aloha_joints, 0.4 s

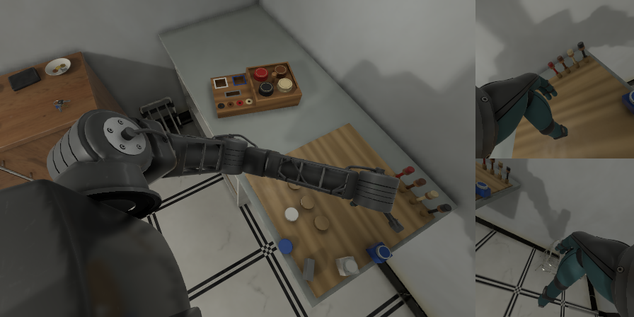R joints -54 54 47 131 58 -57 14, 367 -465 928, 0 0 -100, 100 0 0, 96, tips 15 -12 123, 21 106 124, 4 106 125, -13 107 122. L joints 34 16 -41 96 3 -90 55, 595 112 882, 0 0 -100, -96 -29 0, 71, tips 15 -4 124, 24 -90 125, 6 -90 125, -10 -40 66. Torso joints 358. Base. Head 72 64. Camera 179 59 1501, 14 42 -90, 95 -31 0
[0.590, 0.283, -0.716, 1.667, 0.061, -1.572, 0.959, 0.74, 0.015, -0.004, 0.124, 0.024, -0.090, 0.125, 0.006, -0.090, 0.125, -0.010, -0.040, 0.066, -0.951, 0.949, 0.818, 2.280, 1.015, -1.000, 0.247, 1.00, 0.015, -0.012, 0.123, 0.021, 0.106, 0.124, 0.004, 0.106, 0.125, -0.013, 0.107, 0.122, 0.358, 0.000, 0.000, 0.000, 1.255, 1.117]

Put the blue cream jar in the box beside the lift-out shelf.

[0.665, 0.083, -0.809, 1.504, -0.004, -1.553, 0.977, 0.73, 0.015, -0.004, 0.124, 0.024, -0.090, 0.125, 0.006, -0.090, 0.125, -0.010, -0.040, 0.065, -0.950, 0.949, 0.818, 2.279, 1.017, -1.000, 0.246, 1.00, 0.015, -0.012, 0.123, 0.021, 0.106, 0.124, 0.004, 0.106, 0.125, -0.013, 0.107, 0.122, 0.358, 0.000, 0.000, 0.000, 1.253, 1.117]
